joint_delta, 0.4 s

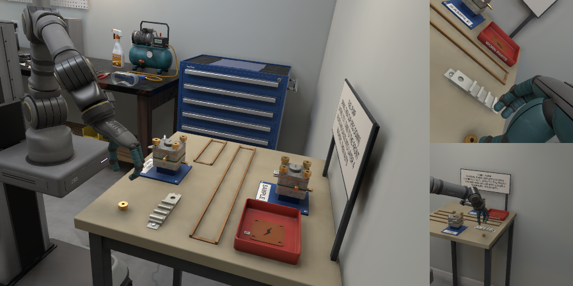R joints 26 9 -12 100 28 42 -43, 471 -224 93, -1 2 -100, 99 -16 -1, 35, tips 12 15 104, 18 63 105, 3 64 105. Torso joints 424. Base. Camera 788 -735 420, -22 89 -39, 96 28 9

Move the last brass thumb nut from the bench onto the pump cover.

R554565525522626478270499t500500500i500500500m500500500 B500500500
